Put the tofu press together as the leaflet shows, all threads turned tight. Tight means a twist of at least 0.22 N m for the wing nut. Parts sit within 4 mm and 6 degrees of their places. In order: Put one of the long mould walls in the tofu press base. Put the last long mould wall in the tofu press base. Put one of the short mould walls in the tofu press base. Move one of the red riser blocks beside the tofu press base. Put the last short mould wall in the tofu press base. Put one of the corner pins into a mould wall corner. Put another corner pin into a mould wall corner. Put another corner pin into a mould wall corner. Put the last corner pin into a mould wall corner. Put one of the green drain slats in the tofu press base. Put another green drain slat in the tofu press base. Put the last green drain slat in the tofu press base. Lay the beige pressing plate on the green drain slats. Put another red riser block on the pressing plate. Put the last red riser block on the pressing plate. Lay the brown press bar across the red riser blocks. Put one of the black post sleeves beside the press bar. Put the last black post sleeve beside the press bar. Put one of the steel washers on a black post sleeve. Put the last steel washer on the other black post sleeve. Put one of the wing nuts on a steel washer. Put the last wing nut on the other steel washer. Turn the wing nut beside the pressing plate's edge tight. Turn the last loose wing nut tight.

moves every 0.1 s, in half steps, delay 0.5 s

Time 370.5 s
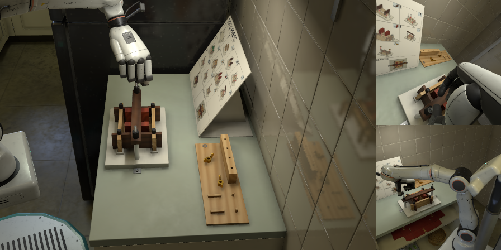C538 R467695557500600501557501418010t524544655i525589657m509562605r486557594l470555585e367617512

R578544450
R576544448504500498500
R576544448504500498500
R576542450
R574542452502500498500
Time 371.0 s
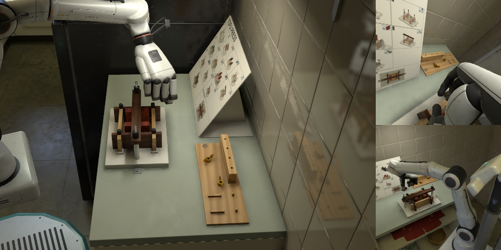C538 R487705544497600503557504418010t524544655i525590657m509562605r486557594l470555585e378621514

R566540456
R548534466502502498500
R526528482
R510514494
R502504498
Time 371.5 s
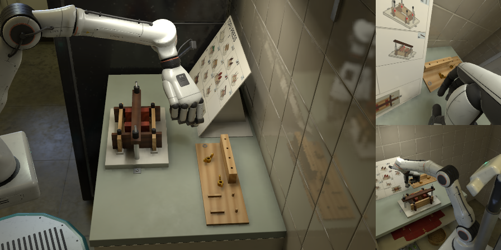C538 R509717531496600506558507419010t524544655i525590657m509562605r486557594l470555585e394628514

hold
hold
hold
hold
R498498502
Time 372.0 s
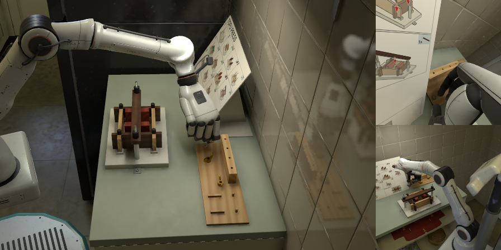C538 R520726524495600507557509418010t524544655i525590657m509562605r486557594l470555585e404635513

R496498502
hold
hold
hold
R498508498
R496520498
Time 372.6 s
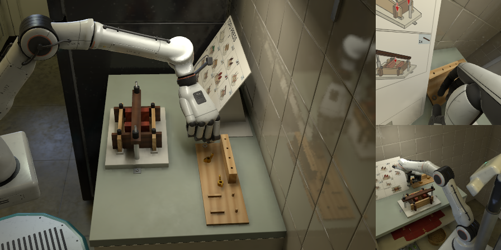C538 R520726524496600507557508418010t524544655i525590657m509562605r486557594l470555585e404634513

R496522500
R496518500500498500500
R496516498
R498514498
R500510500
R498510500
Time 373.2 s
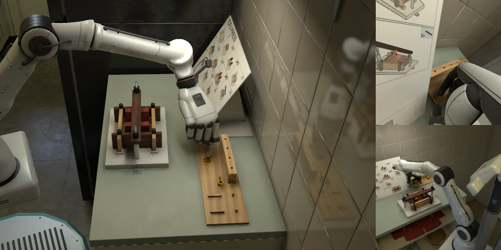C538 R520729524496600507557508418010t524544655i525590657m509562605r486557594l470555585e404635513

hold
hold
R488504496
R478504494i499500501
R476502492
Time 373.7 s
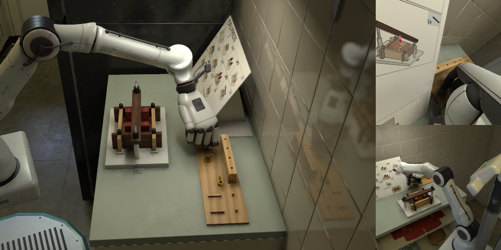C538 R520733524496600507558508419010t524544655i525589656m509562605r486557594l470555585e405635514

R478502492
R486502494
R492502498t500500499i499502501
hold
hold
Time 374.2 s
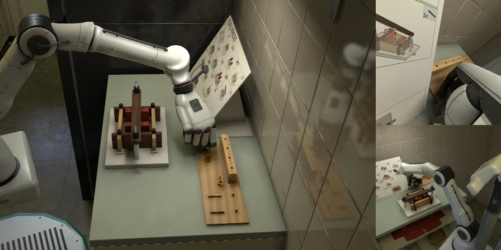C538 R517733523496600507558508419010t524544655i525588656m509562605r486557594l470555585e403634513

R498486496500498502500
R502474492498494500500i499502502
R508472484494484494500i500500501
R512484480492478492500i500499499
R510500482492480494500
R506508486494486494500
